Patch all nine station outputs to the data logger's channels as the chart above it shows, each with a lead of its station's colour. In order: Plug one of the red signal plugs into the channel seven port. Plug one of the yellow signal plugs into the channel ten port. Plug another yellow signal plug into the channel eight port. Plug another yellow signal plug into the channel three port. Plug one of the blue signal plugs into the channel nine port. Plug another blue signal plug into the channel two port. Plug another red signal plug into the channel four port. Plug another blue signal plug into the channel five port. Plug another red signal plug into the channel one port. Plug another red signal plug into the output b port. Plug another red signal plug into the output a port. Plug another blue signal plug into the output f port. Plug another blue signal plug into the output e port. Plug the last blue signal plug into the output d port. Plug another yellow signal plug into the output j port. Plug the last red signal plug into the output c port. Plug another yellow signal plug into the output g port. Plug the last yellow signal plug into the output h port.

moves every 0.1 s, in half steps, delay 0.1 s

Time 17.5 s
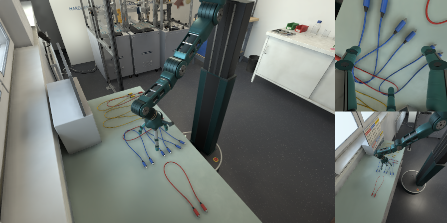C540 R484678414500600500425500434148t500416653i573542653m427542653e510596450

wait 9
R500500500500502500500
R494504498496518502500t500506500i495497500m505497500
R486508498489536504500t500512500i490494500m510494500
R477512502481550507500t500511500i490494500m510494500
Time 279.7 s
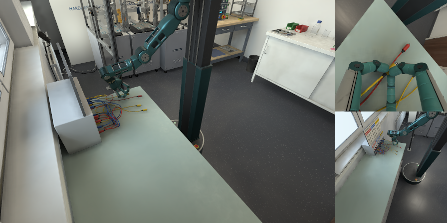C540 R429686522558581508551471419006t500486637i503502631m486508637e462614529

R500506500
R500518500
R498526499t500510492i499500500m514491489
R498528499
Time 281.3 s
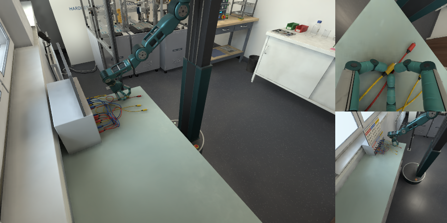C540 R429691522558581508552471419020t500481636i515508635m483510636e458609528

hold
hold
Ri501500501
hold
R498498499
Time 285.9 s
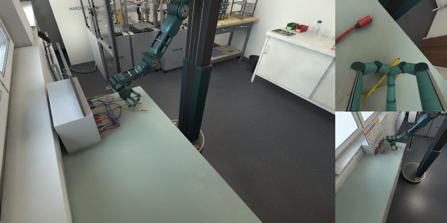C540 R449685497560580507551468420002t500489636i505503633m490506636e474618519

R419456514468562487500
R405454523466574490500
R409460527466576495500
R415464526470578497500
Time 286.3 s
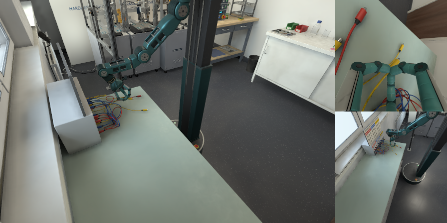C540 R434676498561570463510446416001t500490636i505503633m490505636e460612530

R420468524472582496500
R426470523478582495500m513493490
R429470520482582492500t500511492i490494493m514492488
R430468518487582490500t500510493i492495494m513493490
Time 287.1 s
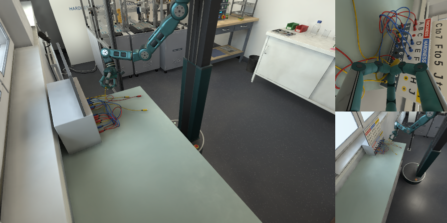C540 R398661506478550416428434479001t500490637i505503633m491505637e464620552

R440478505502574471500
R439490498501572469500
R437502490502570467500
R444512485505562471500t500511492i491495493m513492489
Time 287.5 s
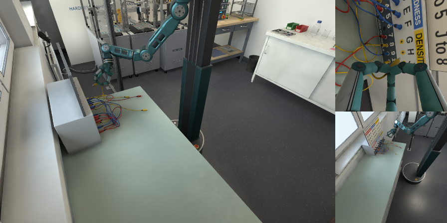C540 R383656508447560439416451524001t500490637i505503634m491505637e464620551

R457518483504550477500t500512491i489494491m515491487
R472518484503536486500t500513490i488493490m517490485
R482514488502524492500t500514489i487492489m518490484
R491508495500514496500
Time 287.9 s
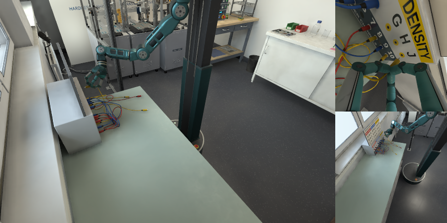C540 R373660505440571463424465555001t500490637i505503634m491505637e460616545

Rt500511493i491495494m513492489
R500500500
Rt500511492
hold
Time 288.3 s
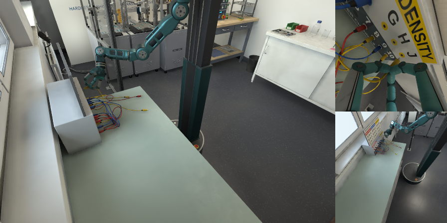C540 R372661505440572467427466559001t500490638i505503634m491505638e459615544

hold
R498500499
R494500499503498499500
R490500497505498496500
R490500494503498495500
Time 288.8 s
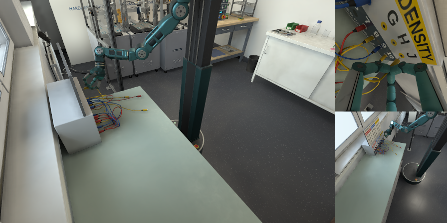C540 R371661504440573467426466558001t500490638i505503634m491505638e458614544

R490500494502500497500
R491500495
R491498495
R491498495
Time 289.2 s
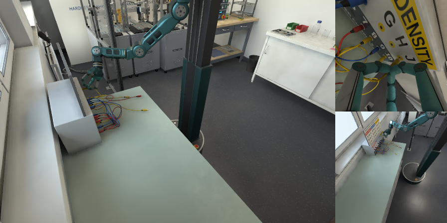C540 R369661503442575468425467558001t500490638i505503634m491505638e455611543

R490498494t500512491i489494492m515491487
R488498493t500513490i488493490m516491485
R484498491t500514489i486492489m518490484
R483498489i486492488
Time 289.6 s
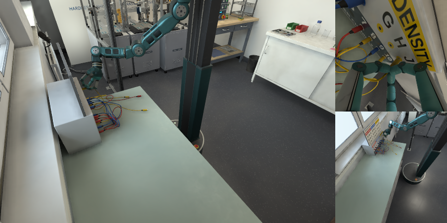C540 R368661503442575468425467558001t500490638i505503634m491505638e453609542

R482496488
R479496488
R479496488
hold
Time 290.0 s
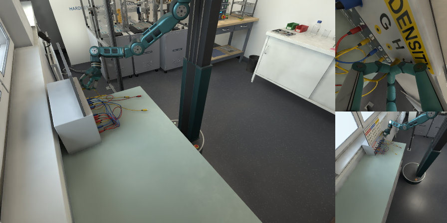C540 R367661502443576469425467558001t500490638i504503634m491505638e451606542

R490496494t500515489
R495496497
R498496499
R500498500m518489483
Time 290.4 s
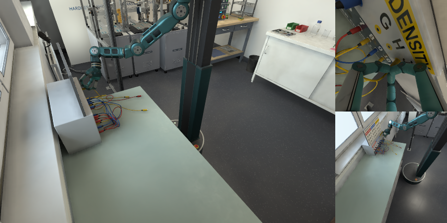C540 R367661502442575468425467558001t500490638i504503634m491505638e452607542

Rt500515488
hold
Rt500512492i490494493m514492488
Rt500513491i489494492m515491487
R500498500t500513490i489494491m516491486
R502498501t500508492i494496494m511494489
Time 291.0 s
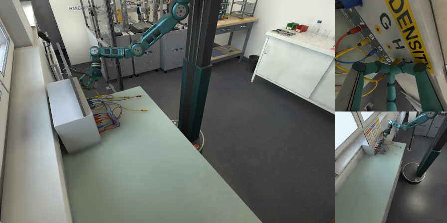C540 R367661502442575468425467558001t500490638i504503634m491505638e452608542

R505498503t500499496i504502499m501499495
Rt500492499i511506502m494503498
Rt500491500i511507503m493504499
Rm492504501
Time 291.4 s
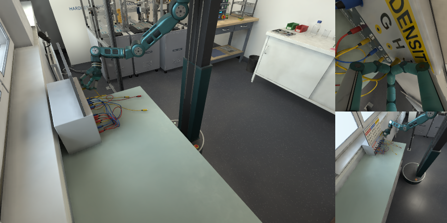C540 R367661502442575468425467558009t500486636i510506635m489506635e453609542

Rt500498500i504502501m496502501
R500502500
R503502502
R510498506m501500500
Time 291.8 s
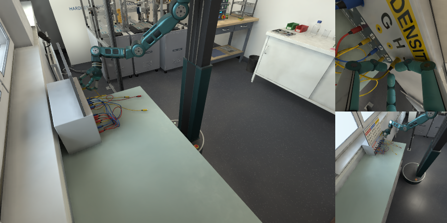C540 R368661503442575468425467558021t500482636i516509636m484510636e453609542

R517486510
R523474513499496502500
R529476518499482511500
R536482522496464519500
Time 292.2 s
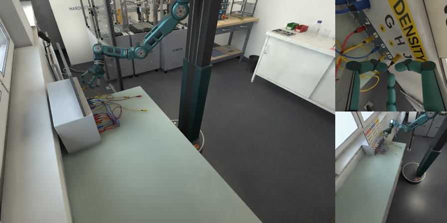C540 R372657505442574466424465556020t500482636i516509636m484509636e457613544

R551494531496446528500
R565506539498434536500
R568520533503430536500
R563530523507428533500
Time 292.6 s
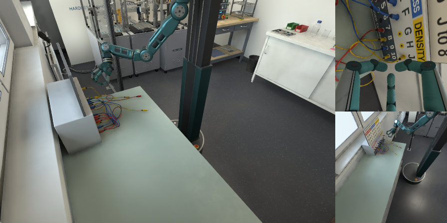C540 R384656511446560441418448522020t500482636i516509636m484509636e465621551

R556540515512426527500
R552546513516424525500
R551546510519420520500
R556544511522416514500
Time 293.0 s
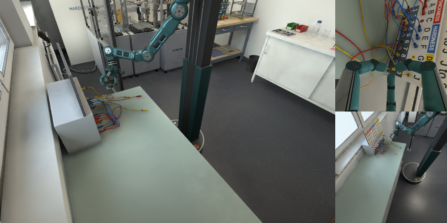C540 R398665515474558423432432472020t500482636i516509636m484509636e467623554

R559538512522414510500
R561532513523416508500
R562526512524416506500
R562522512526416503500
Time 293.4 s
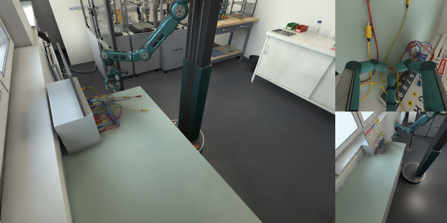C540 R412674518518570431471436428020t500482636i516509636m484509636e463619551

R563520510529416502500
R566520509530416500500
R571522505529420498500
R573526504528426495500
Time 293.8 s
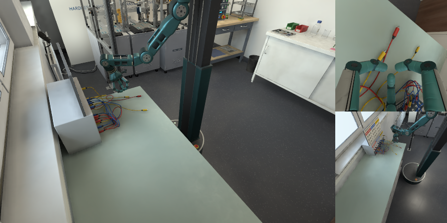C540 R427679521550581470524453415020t500482636i516509636m484509636e465620542

R571530505526440494500
R561530506523454497500
R544526504517470498500
R526520503512482502500
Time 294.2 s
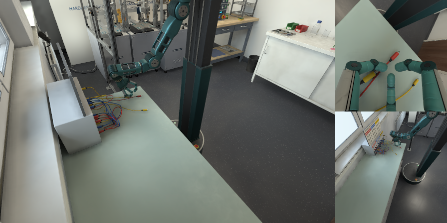C540 R442685524558581509557467425020t500482636i516509636m484509636e476626535

R512510502506492501500
hold
R500500500
hold
hold
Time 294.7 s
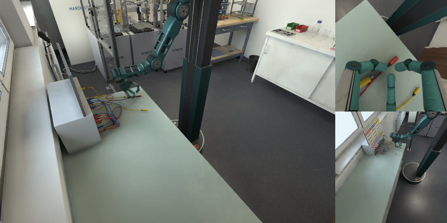C540 R444687524557581515561471427020t500482636i516509636m484509636e480627534

R511514501
R521528503499502502500
R525530505
R516522504t500503500i498499500m502499500
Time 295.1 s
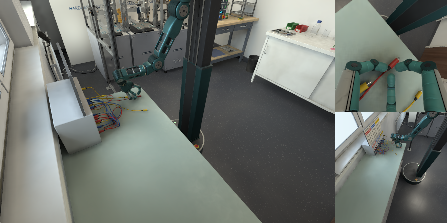C540 R447691524557581514561471426020t500482636i516509636m484509636e482628534

R508516502t500505500i496498500m504498500
R503514502
R505514503t500504501i496497500m503498501
R505512503t500504501i496497500m503498501
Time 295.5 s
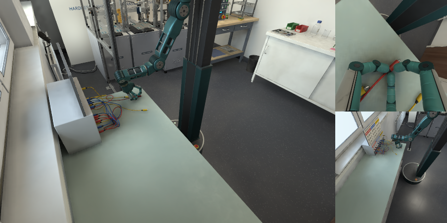C540 R448692525556582514561471426012t500487636i513507637m488507635e483629535

R505506503t500499500i499500500m503498501
R505500503m503498501
R503496502t500503498i496497497m503498498
R502492501t500505498i495497497m503498497
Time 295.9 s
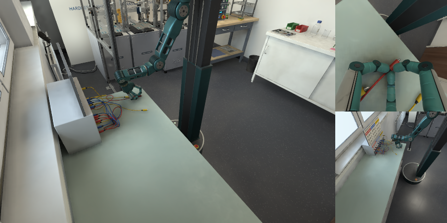C540 R448692525556581514561471426009t500486636i512507637m491505637e484630535

R498484499i495497497
R497482498t500505497i496498497m504497496
R496478500t500505497i496498497m506497495
R496478500t500506497i496497498m507496495
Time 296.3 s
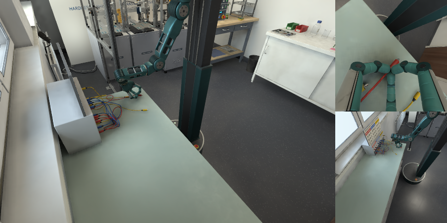C540 R448689525556581514561471426005t500489636i508505634m490506636e484630535

R497486498t500506497i496498499m507496495
Rt500506496i496498498m508495494
R500500500
Rt500508495i495497497m510494493
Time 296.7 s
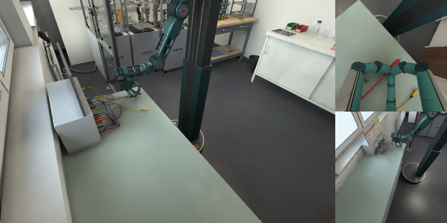C540 R447686525557581514561471426002t500490636i506503633m490506636e483629535

R497496501497502501500
R482482492484508505500t500509494i494496496m511494491
R464468482467518509500t500510493i493496495m512493490
R449462465459538516500
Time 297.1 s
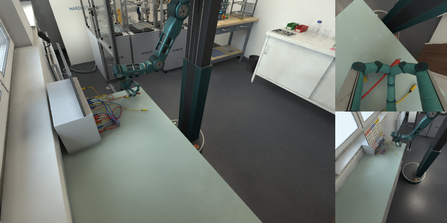C540 R445684523555583505558466426002t500490637i505503633m490506637e483629536

R443466450456556517500t500511493i492495494m514492489
R452478439459568512500t500510493i493496495m513493490
R464488429463576505500t500511493i492495494m514492489
R477490423468580496500t500512491i490494492m515491487
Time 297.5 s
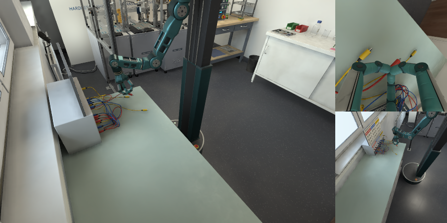C540 R433678510537583458528447420001t500490637i505503633m491505637e479629541

R484490422472580489500t500513490i489494491m516491485
R486486422477578487500t500514489i488493490m517490484
R486480422481576485500
R486472426483572481500
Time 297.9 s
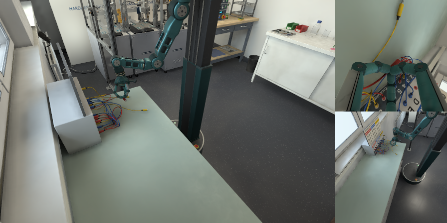C540 R428674492507570429478432430001t500490637i505503633m491505637e482630542

R485464428485570482500
R484456429487566482500
R486454430488564480500
R485452432489564478500
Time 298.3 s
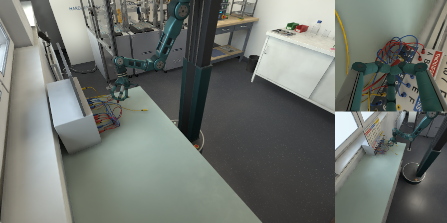C540 R424666476477564426439432460001t500490637i505503633m491505637e485631539

R485454432490566476500t500513490i490494491m516491486
R479462431490566472500t500512492i491495493m514492488
R474474431491568467500t500511492i492496494m513492489
R465492430493570467500t500512491i491495492m515492487
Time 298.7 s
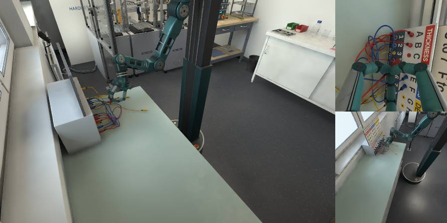C540 R419656461455566439417445502001t500490637i505503634m491505637e483629532

R457508433495568468500t500513490i489494491m516491486
R456518448496558475500t500515489i488493489m518490484
R461522462496548482500
R472520480497534489500
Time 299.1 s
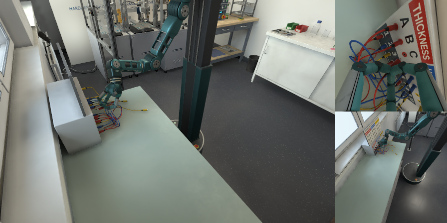C540 R410659448447575461418464544001t500490637i505503634m491505637e477621521

R482514492498520495500
R491508500499510497500t500513490i489494491m516491486
Rt500511492i492495494m513492489
R500500500
